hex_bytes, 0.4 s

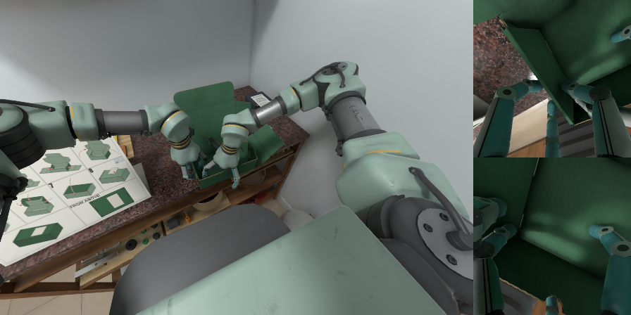R -60 547 347, -24 97 -6, 93 24 29, 125, tips 0 -71 147, 61 35 146, -61 35 146. L -168 506 342, 2 100 1, 91 -3 42, 35, tips 0 26 147, 22 -13 146, -22 -13 147. Base. Head -24 51. Camera 1391, 0 78 62, 100 0 0

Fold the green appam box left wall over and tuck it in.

7FF7FC8018008008001FE8008008008008008008008008007FD7E286C7687F7801C05800800800800800800800800800800800800800800
